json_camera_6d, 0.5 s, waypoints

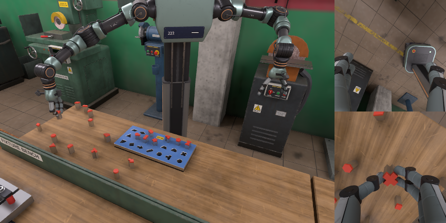R -593 5 1155, 0 85 52, -5 -52 85, 15, tips 0 -17 145, 12 15 146, -12 15 146. L 584 -108 1190, 0 85 53, -99 6 -10, 126, tips 0 75 145, 12 -74 147, -12 -74 147. Base. Camera 730, 0 -85 -53
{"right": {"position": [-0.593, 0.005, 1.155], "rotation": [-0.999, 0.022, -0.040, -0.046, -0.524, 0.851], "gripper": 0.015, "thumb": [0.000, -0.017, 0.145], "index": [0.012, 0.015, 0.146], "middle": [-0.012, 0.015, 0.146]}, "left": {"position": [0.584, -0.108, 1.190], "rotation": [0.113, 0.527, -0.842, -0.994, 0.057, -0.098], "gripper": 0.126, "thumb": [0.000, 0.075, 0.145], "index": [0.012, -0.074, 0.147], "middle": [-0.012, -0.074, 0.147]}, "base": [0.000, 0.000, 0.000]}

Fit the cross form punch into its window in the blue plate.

{"right": {"position": [-0.591, 0.008, 1.152], "rotation": [-0.999, 0.020, -0.042, -0.046, -0.534, 0.844], "gripper": 0.001, "thumb": [0.000, -0.006, 0.141], "index": [0.012, 0.007, 0.144], "middle": [-0.012, 0.007, 0.143]}, "left": {"position": [0.586, -0.100, 1.185], "rotation": [0.113, 0.533, -0.838, -0.994, 0.056, -0.098], "gripper": 0.126, "thumb": [0.000, 0.075, 0.145], "index": [0.012, -0.074, 0.147], "middle": [-0.012, -0.074, 0.147]}, "base": [0.071, 0.004, 0.208]}
